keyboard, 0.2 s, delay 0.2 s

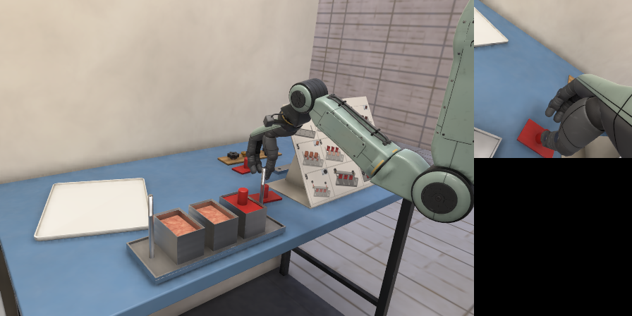R 92 354 914, -1 100 0, -50 -1 86, 26, tips 20 34 148, 31 79 150, 8 79 150, -13 49 79. Base. Camera 448, 2 33 94, 100 -6 0

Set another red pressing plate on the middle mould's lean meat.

> d1 f1 w1
